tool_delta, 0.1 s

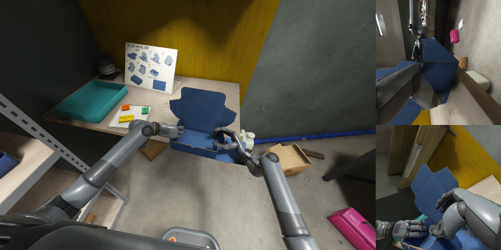R 135 521 392, -98 7 21, 17 -35 92, 43, tips 17 17 124, 26 77 124, 6 77 125, -15 77 121. L -61 576 470, 26 68 69, -95 6 30, 10, tips 14 -34 122, 25 -60 123, 6 -62 123, -14 -64 121. Base. Head 8 48. Camera 1458, 0 74 67, 100 0 0

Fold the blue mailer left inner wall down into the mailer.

R496500501500501504501t500500500i500500500m500500500r500500500 L497499499500499500501t500500500i500500500m500499500r500500500 B500500500
